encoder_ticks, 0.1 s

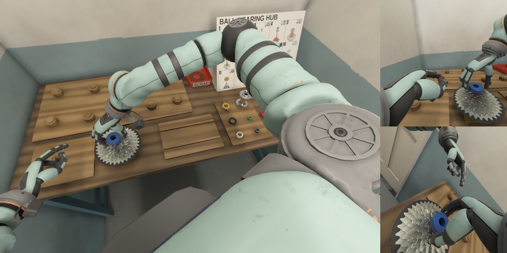R joints 80 46 -86 106 89 -44 16, 427 -9 100, 0 -2 -100, 26 97 -2, 54, tips 13 6 105, 18 73 105, 3 72 106. L joints 0 25 -13 137 50 -70 66, 389 111 137, 17 -69 -71, -98 -5 -18, 0, tips 27 -66 80, 24 -92 102, 4 -34 54. Torso joints 282. Base. Camera 94 -43 578, 41 -34 -84, -58 -81 5
2960,2572,1068,3258,3057,1550,2232,54,13,6,105,18,73,105,3,72,106,2052,2327,1898,3603,2622,1247,2796,0,27,-66,80,24,-92,102,4,-34,54,282,0,0,2048

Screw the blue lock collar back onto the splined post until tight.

2935,2534,1124,3140,3399,1438,1749,55,13,5,105,18,72,105,3,73,106,2052,2327,1898,3603,2623,1247,2796,0,27,-66,80,24,-91,102,4,-34,54,282,0,0,2048
